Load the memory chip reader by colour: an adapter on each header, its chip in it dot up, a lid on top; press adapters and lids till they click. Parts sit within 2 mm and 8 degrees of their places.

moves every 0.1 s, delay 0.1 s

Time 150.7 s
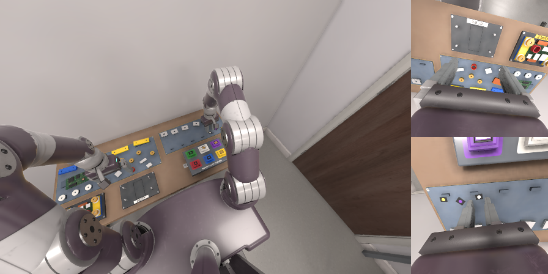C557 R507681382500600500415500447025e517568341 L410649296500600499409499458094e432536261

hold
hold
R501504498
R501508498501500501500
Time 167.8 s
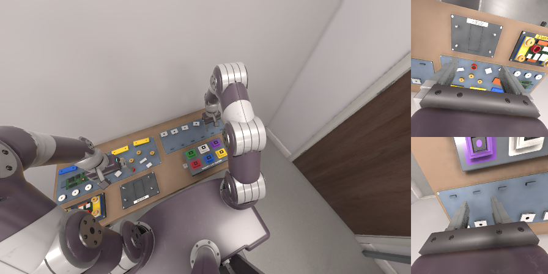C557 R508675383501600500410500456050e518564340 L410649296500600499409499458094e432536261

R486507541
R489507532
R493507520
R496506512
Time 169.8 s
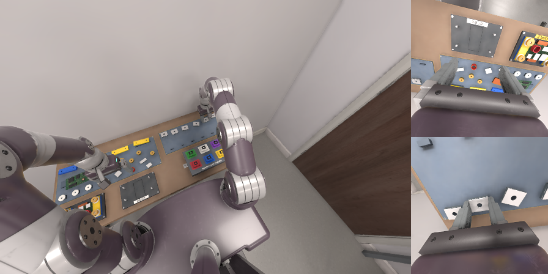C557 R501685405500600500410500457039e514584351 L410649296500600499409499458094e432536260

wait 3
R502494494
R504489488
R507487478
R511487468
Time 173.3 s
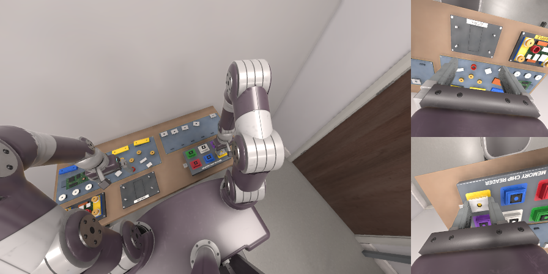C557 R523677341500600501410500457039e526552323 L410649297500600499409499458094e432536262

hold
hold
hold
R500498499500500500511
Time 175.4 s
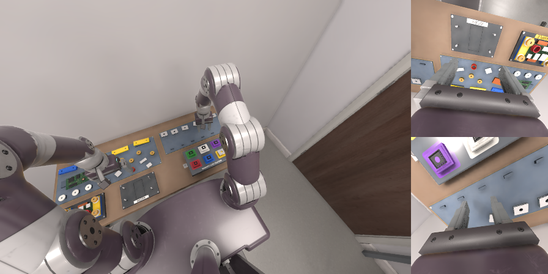C557 R497674379500600500401500485050e512562336 L410649296500600499409499458094e432536261

R475509536501509500500
R480509529501506500500
R487508519501504501500
R494507510
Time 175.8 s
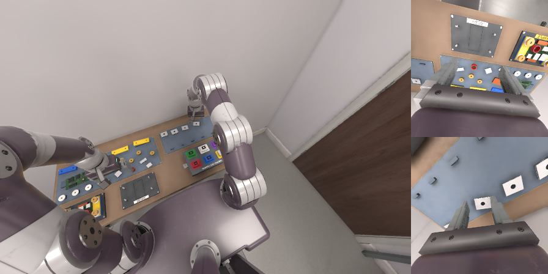C557 R487679394501600499400501498050e506575344 L410649296500600499409499458094e433536260

R498504504
hold
hold
hold
R500505500
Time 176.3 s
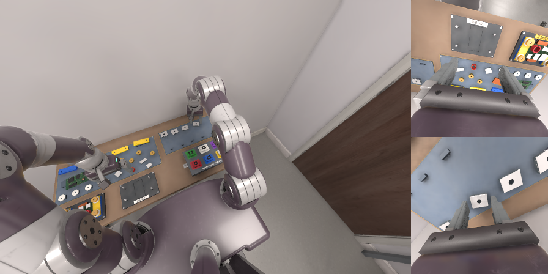C557 R485680396500600500400500498050e505579346 L410649296500600499409499458094e432536260

R501510500501500500500
R501509500
R500506499
R500504499
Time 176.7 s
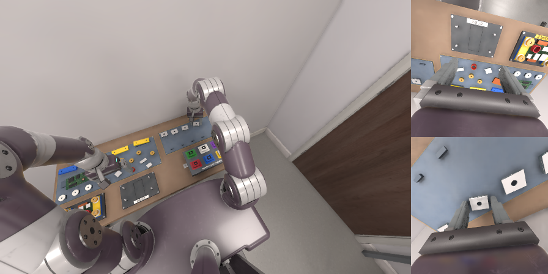C557 R485684396500600501400500498050e505581346 L410649296500600499409499458094e432536260

R500502499
hold
hold
R501499499500501500478
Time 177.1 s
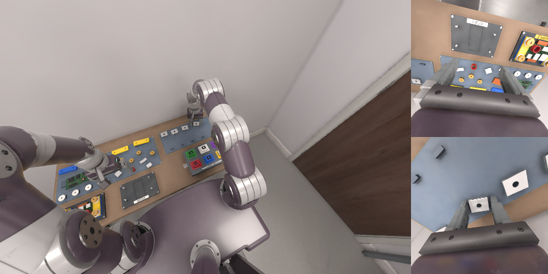C557 R485685396500600501400500498050e505582347 L410649296500600499409499458094e432536260

hold
hold
hold
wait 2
R502494495
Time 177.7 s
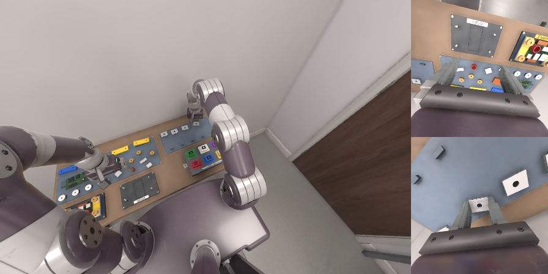C557 R485685396500600501400500499039e505582347 L410649296500600499409499458094e432536260

R503489488500499500500
R507488477500497500500
R510487468500495500500
R513487459499492500500
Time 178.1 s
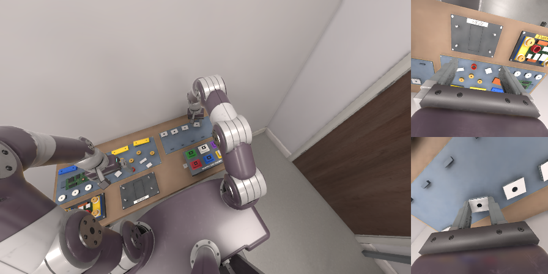C557 R487682391500600501400500497039e506576344 L410649296500600499409499458094e433536260

R515487452499490500500
R516488449499489500500
R516489449499489499500
R516490449499489499500
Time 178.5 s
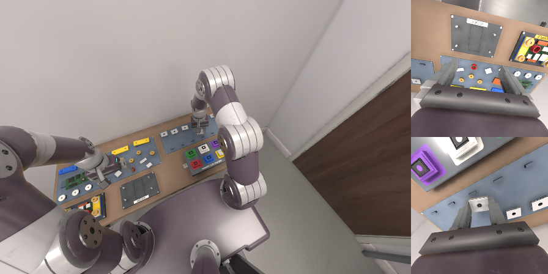C557 R493676372499600502401499483039e509562333 L410649296500600499409499458094e432536261

R516491448499489499500
R516492448499489500500
R516493450499489500500
R514496456499491500500
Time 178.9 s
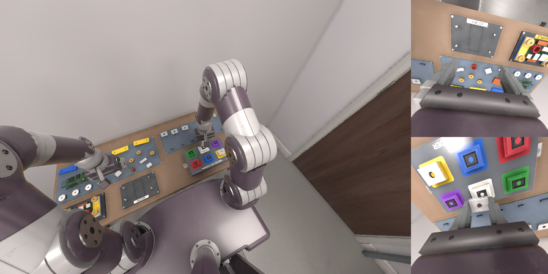C557 R500673350499600502406500467039e513552321 L410649296500600499409499458094e432536261

R511499465499493499500e502491489 Le500501500
R508501475499496499500
R504503485499498500500
R502502493
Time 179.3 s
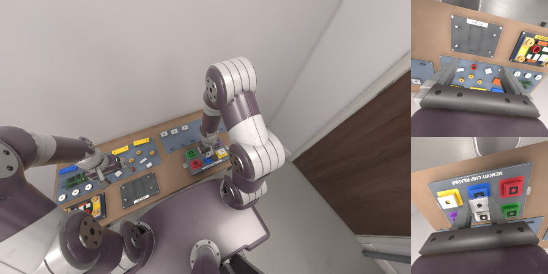C557 R505672334500600501410501457039e514548315 L410649297500600499409499458094e432537261

hold
hold
hold
hold
R501504499
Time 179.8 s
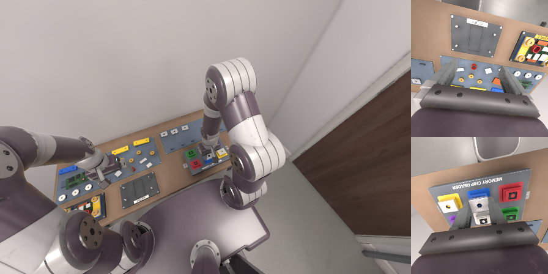C557 R505673332500600501410500457039e514548315 L410649296500600499409499458094e432537261

R501509499
R500509500
R500507500
R500507499
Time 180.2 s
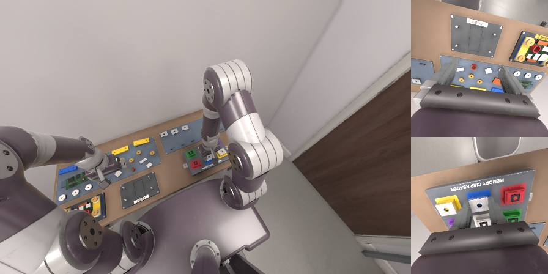C557 R505676332500600500410500457039e513551317 L410649296500600499409499458094e432537261

R501507499
R501511499
R501513499
hold
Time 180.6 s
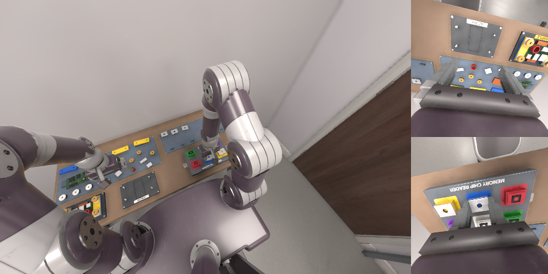C557 R505677333500600501410500457039e512552319 L410649297500600500409499458094e432537262

hold
R500505499
R500499499
R500498499
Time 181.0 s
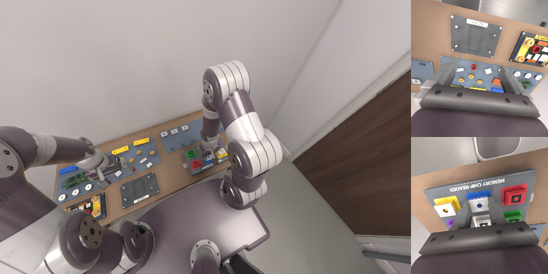C557 R505677333500600501410500457039e512552318 L410649297500600499409499458094e432537261

hold
hold
hold
R500498499500500500511
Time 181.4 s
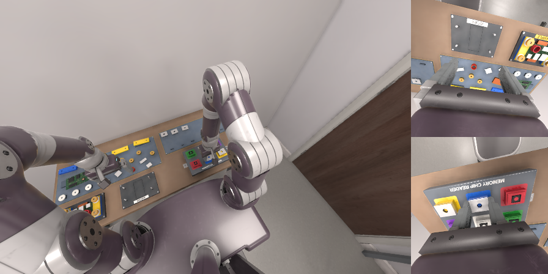C557 R505677332500600501410500457039e512551318 L410649296500600499409499458094e432537261

hold
hold
hold
hold
hold
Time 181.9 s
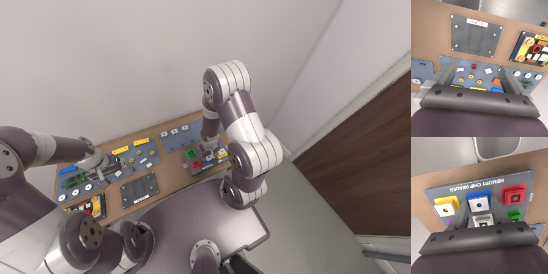C557 R505677332500600501410500457050e512551318 L410649296500600499409499458094e432537261

hold
R498494503
R494490508
R488490517500501500500
R482493527500502500500
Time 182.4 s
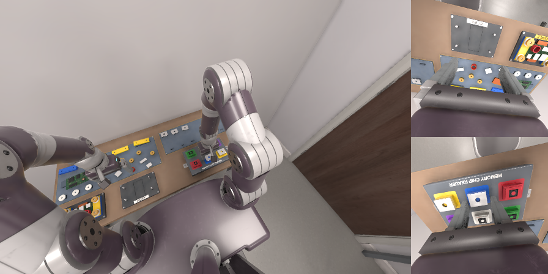C557 R503674335500600501410500457050e513550317 L410649297500600499409499458094e432537261

R476496535500502500500
R472499541500503500500
R470501543500503500500
R470502544501503501500
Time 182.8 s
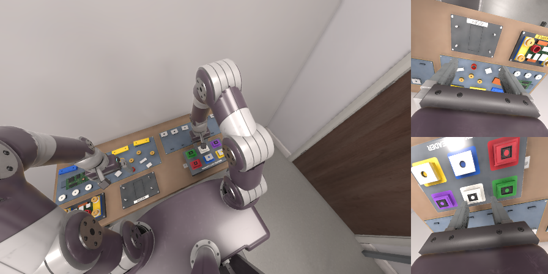C557 R492673352500600500408500461050e509553322 L410649296500600499409499458094e432537261

R471503543501503501500
R471505543501503501500
R471507543501503501500
R471508542501503501500
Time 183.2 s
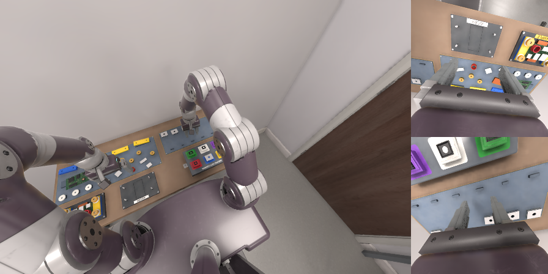C557 R479675371500600500406500465050e502562331 L410649296500600499409499458094e433537261

R475509536
R481509529501502500500
R487508519
R493507510
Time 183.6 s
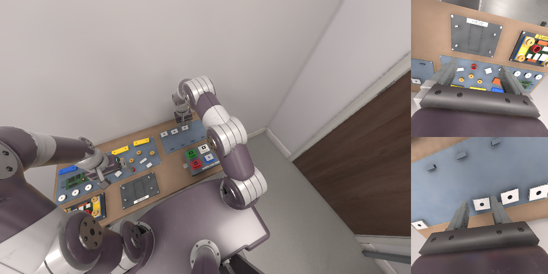C557 R469679386501600500405500468050e496575339 L410649296500600499409499458094e433537260

R497504504
hold
hold
hold
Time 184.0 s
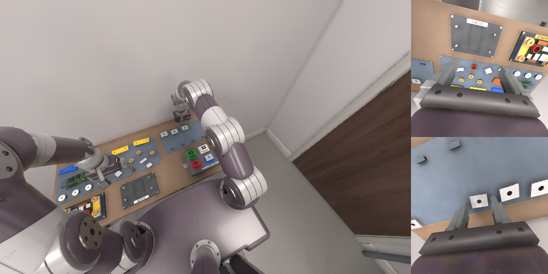C557 R467680388500600500405500468050e495579341 L410649296500600499409499458094e433536260

R501504500
R501508500500500501500
R501509500
R501507499
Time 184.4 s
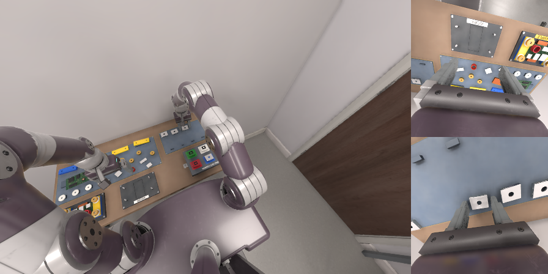C557 R467683388499600500405499468050e495580342 L410649296500600499409499458094e433537260

R501504499
hold
R500500499
R500500499500500500478
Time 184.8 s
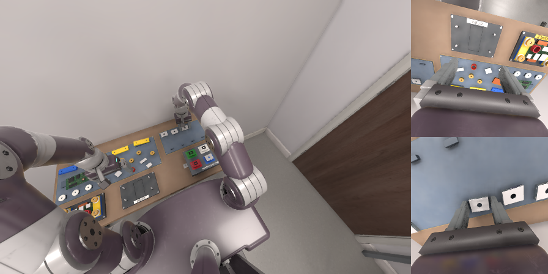C557 R467685388499600500405499468050e495582342 L410649296500600499409499458094e433537260

hold
hold
hold
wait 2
R503494496
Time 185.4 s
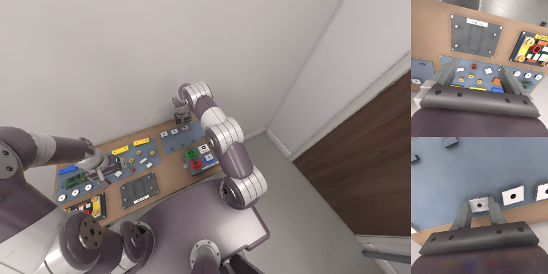C557 R467685388499600500405499468039e495582342 L410649296500600499409499458094e433537260

R507489492
R513486484500499500500
R518485476500498500500
R524485468500497500500
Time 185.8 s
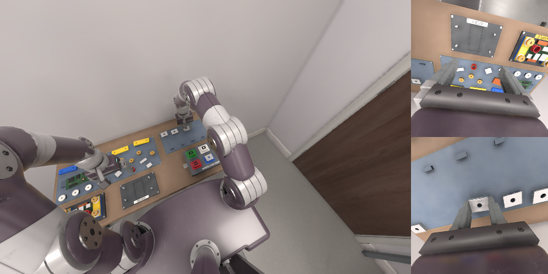C557 R471681383499600501406499467039e496576340 L410649296500600499409499458094e433537260

R528485463499497499500
R530486461499497499500
R530488461499496499500
R530490460499496499500
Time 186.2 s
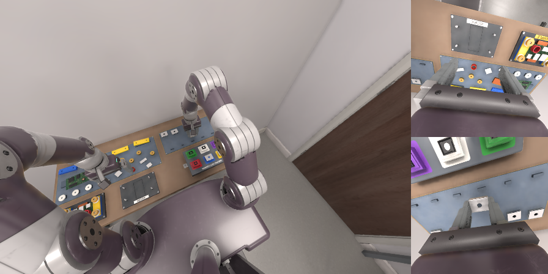C557 R483675367499600501407500462039e503563332 L410649296500600499409499458094e432537261

R530491460499496499500
R527493465499497500500
R521497473499498500500
R514501481
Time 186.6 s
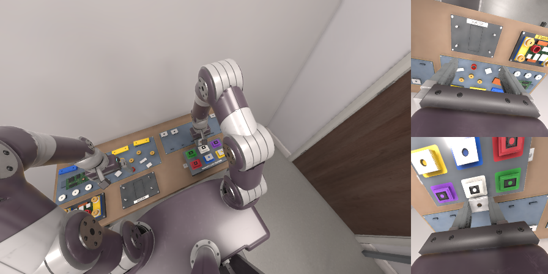C557 R495672352499600501409499458039e510553323 L410649296500600499409499458094e432537261

R509503488
R504502495
hold
hold
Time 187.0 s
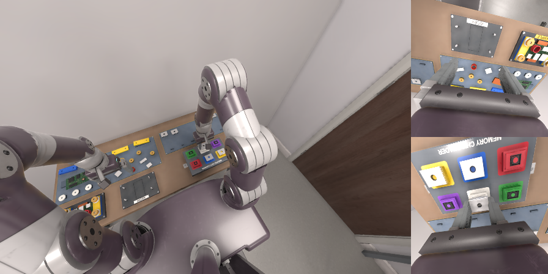C557 R498673348499600500410500457039e511552321 L410649296500600499409499458094e432537261

hold
R501504498
R501508498
R500508499
R500507500501499500500
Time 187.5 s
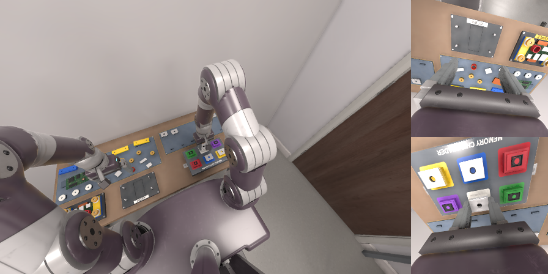C557 R498675348500600500410500457039e511553322 L410649296500600499409499458094e432537261

R501507499
R501507499
R501510499
R501513499
